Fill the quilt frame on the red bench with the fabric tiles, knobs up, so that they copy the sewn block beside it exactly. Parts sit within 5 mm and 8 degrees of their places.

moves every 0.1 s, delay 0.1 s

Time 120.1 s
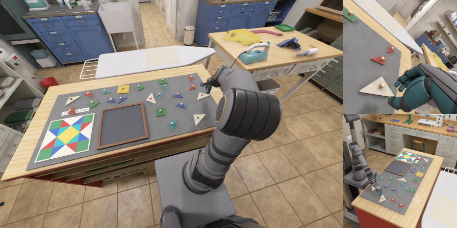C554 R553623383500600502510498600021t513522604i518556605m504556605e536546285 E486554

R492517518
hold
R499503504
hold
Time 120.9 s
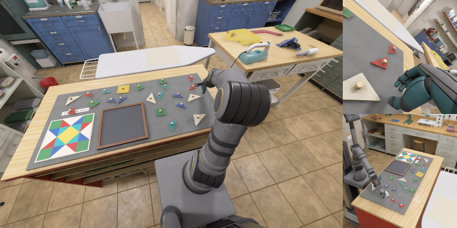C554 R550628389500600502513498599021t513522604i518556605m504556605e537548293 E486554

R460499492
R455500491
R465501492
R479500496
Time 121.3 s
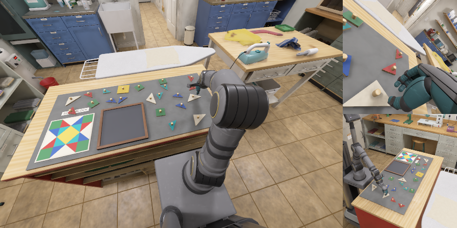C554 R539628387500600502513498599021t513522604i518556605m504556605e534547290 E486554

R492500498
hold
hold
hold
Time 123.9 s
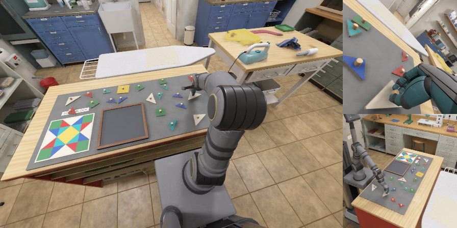C554 R534629385500600503511497599008t513527604i518548605m503548605e533546288 E486554

R458491477500480500500
R450494473500476500500
R446496470500474500500
R444497469500473500500
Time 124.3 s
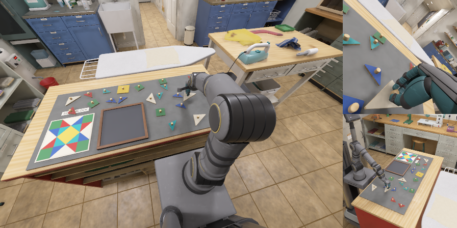C554 R522625379500600503493497600008t513527604i518548605m503548605e532545281 E486554

R444499469499472500500
R443499469499472500500
R443500469499472500500
R443500469500473501500
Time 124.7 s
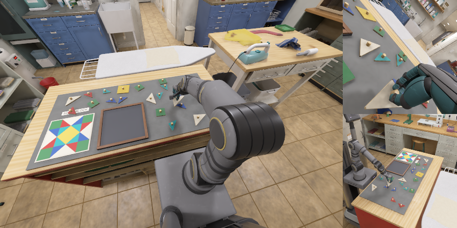C554 R505625369500600502464498593008t513527604i518548605m503548605e531544275 E486554

R444500469500473501500
R444501469500473501500
R444501469500472500500
R443502469499472500500
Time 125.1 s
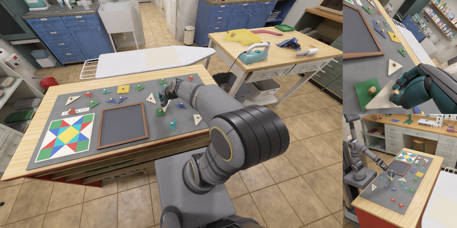C554 R487625359499600502439497579008t513527604i518548605m503548605e531544273 E486554

R443502469499473500500
R444502469499473501500
R447502470500475501500
R452502473500476501500
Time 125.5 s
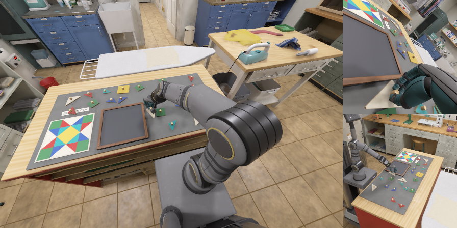C554 R470625349499600501418498557008t513527604i518548605m503548605e530544275 E486554

R460502478500480501500
R469501483500485500500
R481500490500491500500
hold
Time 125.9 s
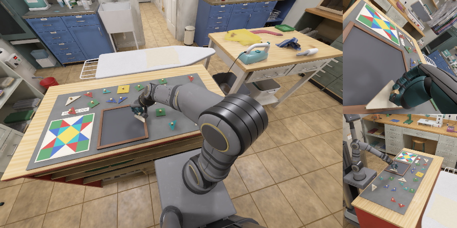C554 R456626341498600501407497537008t513527604i518548605m503548605e527545279 E486554

hold
hold
hold
hold
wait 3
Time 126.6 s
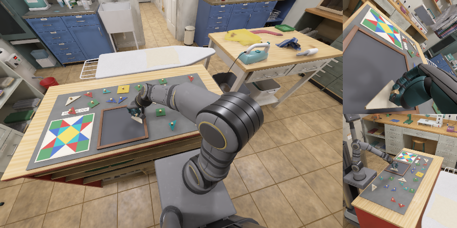C554 R454626339498600501406498533008t513527604i518548605m503548605e526545280 E486554

hold
R500507501501501497500
R498514502503502495500
R498519501
R499518501502501497500
R502514501
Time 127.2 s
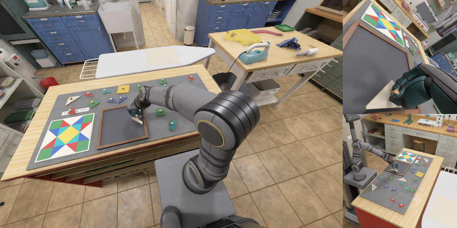C554 R453629340502600503406500535008t513527604i518548605m503548605e525545281 E486554

R504510502
R504506502
R504503502
Rt500501500i500499500
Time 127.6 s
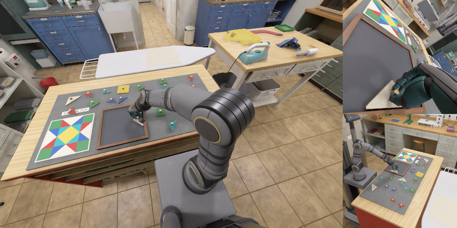C554 R454633340503600504406501535008t513527604i518548605m503548605e525546283 E486554

Rt500499500i500501500m500501500
Rt500498500i500502500m500502500
Rt500497500i500502500m500503500
Rt500497500i500503500m500503500
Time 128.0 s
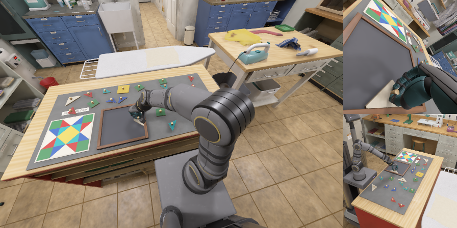C554 R455634340503600504406501535010t513526604i518549606m503549605e525546283 E486554

Rt500495500i500507500m500507500
Rt500497500
Rt500499500m500504500
hold
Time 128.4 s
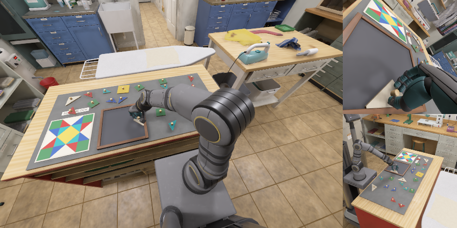C554 R455634340503600504406501535021t513522604i518555606m503556605e525546283 E486554

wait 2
R501493500
R501487501
R503482507500502500500
R505483514500504500500
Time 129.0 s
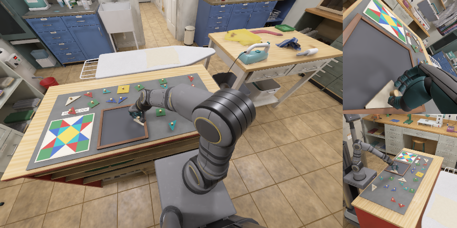C554 R455632340503600504406501535021t513522604i518556606m503556605e525545282 E486554

R509487526500508500500
R513491537500512501500
R518494549500516501500
R521495559500519502500
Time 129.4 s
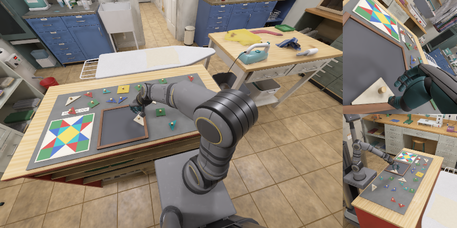C554 R456628346503600504409501541021t513522604i518556606m503556605e525545283 E486554

R523496564500520502500
R524497567500521502500
R525498567500521501500
R525498567500522501500
